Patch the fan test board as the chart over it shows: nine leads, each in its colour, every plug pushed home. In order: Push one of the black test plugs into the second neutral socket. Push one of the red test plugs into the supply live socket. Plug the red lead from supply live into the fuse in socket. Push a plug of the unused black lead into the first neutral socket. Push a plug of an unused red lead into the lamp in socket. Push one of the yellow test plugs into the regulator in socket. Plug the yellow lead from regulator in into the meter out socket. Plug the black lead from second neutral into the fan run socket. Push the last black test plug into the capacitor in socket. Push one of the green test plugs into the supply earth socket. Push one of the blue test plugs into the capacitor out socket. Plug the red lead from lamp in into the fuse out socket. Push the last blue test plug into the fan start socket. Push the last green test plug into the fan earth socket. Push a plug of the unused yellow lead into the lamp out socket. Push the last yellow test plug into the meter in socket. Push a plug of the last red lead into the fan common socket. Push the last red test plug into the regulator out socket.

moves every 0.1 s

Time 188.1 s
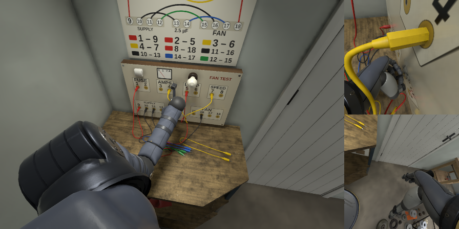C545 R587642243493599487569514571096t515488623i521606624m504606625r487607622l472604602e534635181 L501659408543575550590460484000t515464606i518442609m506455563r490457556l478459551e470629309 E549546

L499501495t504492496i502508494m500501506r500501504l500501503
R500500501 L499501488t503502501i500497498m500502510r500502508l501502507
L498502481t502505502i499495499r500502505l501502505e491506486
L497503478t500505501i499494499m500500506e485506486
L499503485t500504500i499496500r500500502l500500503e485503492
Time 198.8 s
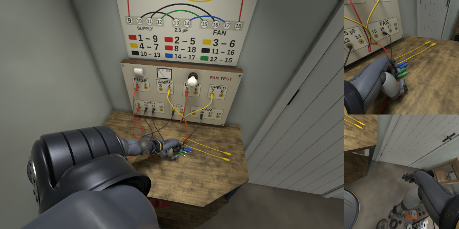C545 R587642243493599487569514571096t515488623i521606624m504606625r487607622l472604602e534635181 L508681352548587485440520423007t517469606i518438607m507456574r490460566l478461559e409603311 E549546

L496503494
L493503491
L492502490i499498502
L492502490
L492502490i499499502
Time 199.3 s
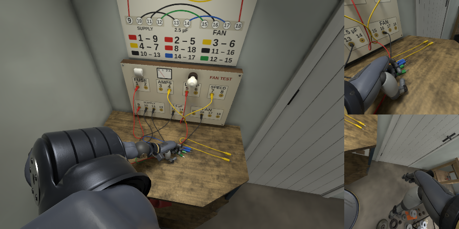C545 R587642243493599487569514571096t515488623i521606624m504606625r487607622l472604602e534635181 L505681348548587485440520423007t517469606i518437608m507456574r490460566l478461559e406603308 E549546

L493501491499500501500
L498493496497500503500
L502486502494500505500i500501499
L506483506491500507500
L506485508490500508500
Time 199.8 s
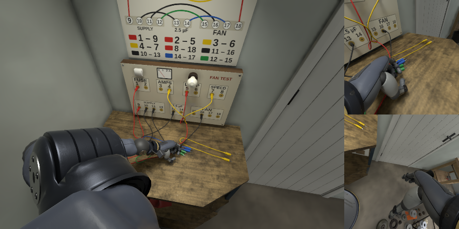C545 R587642243493599487569514571096t515488623i521606624m504606625r487607622l472604602e534635181 L504677347542588478439509422007t517469606i518437608m507456574r490460566l478461559e405600309 E549546

L504491505492500506500
L502496502
hold
L500499500500500500500
hold
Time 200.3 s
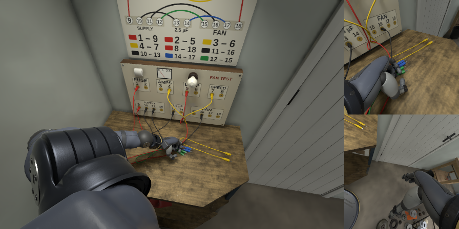C545 R587642243493599487569514571096t515488623i521606624m504606625r487607622l472604602e534635181 L505674348537588471438500421007t517469606i518437608m507456574r490460566l478461559e406597314 E549546

hold
L507507510500499500500
L513513519500497500500
L514516519
L509516512
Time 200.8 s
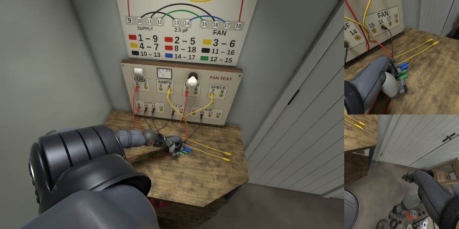C545 R587642243493599487569514571096t515488623i521606624m504606625r487607622l472604602e534635181 L509678353538588472440500420007t517469606i518437608m507456574r490460566l478461559e411602317 E549546

L504514506500499500500
L500513501
Lt499499501
L499512498
Li500500502
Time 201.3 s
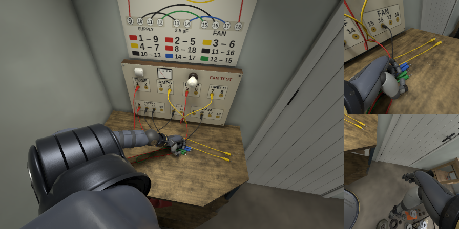C545 R587642243493599487569514571096t515488623i521606624m504606625r487607622l472604602e534635182 L511681357539588473441501419007t519469605i518437606m507456574r490460566l478461559e414603319 E549546

R501500502 Lt498499502
Lt497500503i500501503
Lt496500503
L499509497t497497503i499499502
R501500503 L499502498499500501500t498496502i499498501
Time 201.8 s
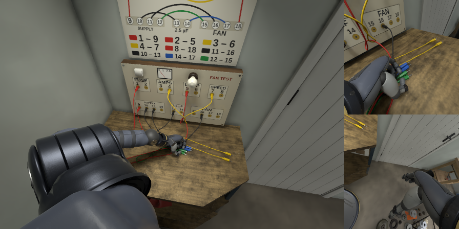C545 R587642243493599487569514571096t515488623i521606624m504606625r487607622l472604602e534635181 L511681357539588473441501419007t519468605i518437607m507456574r490460566l478461559e414603319 E549546

L500496498502499499500
L501496497507496495500
L500497495512492492500t500498500
L499498492514491491500
L498499493513492492500t500501499i500504499r500500499
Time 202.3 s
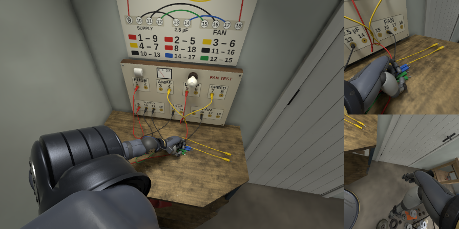C545 R587642243493599487569514571096t515488623i521606624m504606625r487607622l472604602e534635181 L511679355549587490450518415003t518464606i517435608m507456574r490460566l478461559e412613300 E549546

L499501497508495496500t501495496i502510496m500500498r500500497l501500498
L500504501t500503500i500501500m499500500r500500499l501500500
L501506502t500499501i501504501m500500501r500500501
L500506500t499500500i500502500m500500501r500500501
L500504499t501491495i502511494m500500497r500499498l500500498
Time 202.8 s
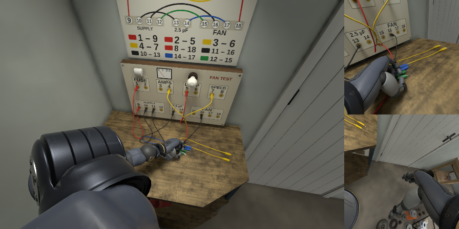C545 R587642243493599487569514571096t515488623i521606624m504606625r487607622l472604602e534635180 L511681355552585498454526415000t518463606i519442608m506456574r490460566l479461559e414617292 E549546

L501503498500501500500t501492496i502508495r500500497
L502503495500504500500t501495498i501505498m500500497r500500497
L503501493500507500500t500499501i500501502m500500497r500500497l500500498
L503501491500509500500t499505503i498496504m500501500r500500499l501500500
L504502490499510500500t499504503i499497504m500500502r500500502l500500502
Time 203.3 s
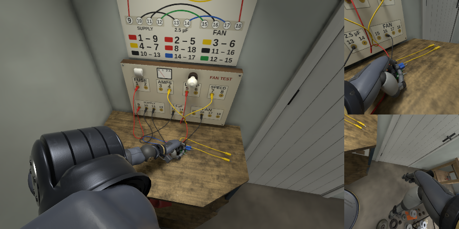C545 R587642243493599487569514571096t515488623i521606624m504606625r487607622l472604602e534635181 L512681352552585495449526418000t518459604i520447605m506456569r490460562l479461556e412613298 E549546

L503502490497510502500i499497503m500500502r500499503l500501502
L502501491496511503500i499498502m500500502r500499503l500500502
L501500491495511504500m500500502r500500502l500500502
L500500492495510504500m500500502
L499499495496506503500m500500502
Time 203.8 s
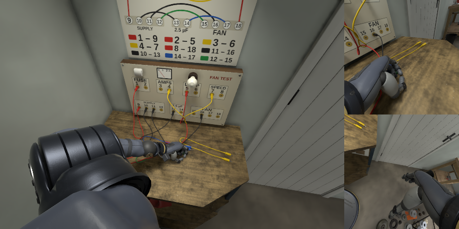C545 R587642243493599487569514571096t515488623i521606624m504606625r487607622l472604602e534635180 L513682346545587479432518429000t518463607i518443608m506457573r490460566l479461560e411601317 E549546

hold
Lr500500501
B500500500
L500500498499502501500
L500500495497507503500
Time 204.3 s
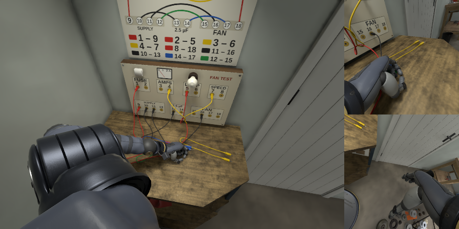C545 R587642243493599487569514571096t515488623i521606624m504606625r487607622l472604602e534635181 L512682346542587476429515431000t518463607i518443609m506457574r490460567l479461560e412599321 E549546

L499500495497508503500
L498500498498505502500
hold
L499500498499500501500r500501500
Lr500501499
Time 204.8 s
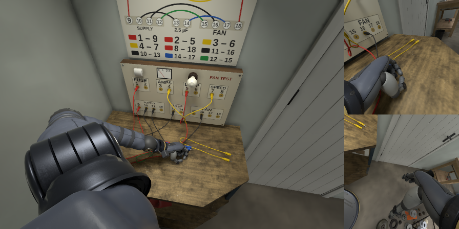C545 R587642243493599487569514571096t515488623i521606624m504606625r487607622l472604602e534635181 L511681344537588470424511436000t518463607i518443609m506457574r490460567l479461560e415592330 E549546

hold
hold
L498492503499499500500t500502500i500499499
L494485506499497501500t500506500i500494499r499499500
L489483509498494502500r500499500
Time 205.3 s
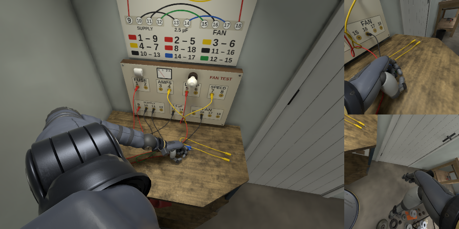C545 R587642243493599487569514571096t515488623i521606624m504606625r487607622l472604602e534635180 L510678345537588470425509434000t518465606i518442608m506457574r490460566l479461560e413590329 E549546

L485486512497491503500i499496500
L482490516496489504500
L482494516496489504500
L488496512497492502500
L494498506498496501500
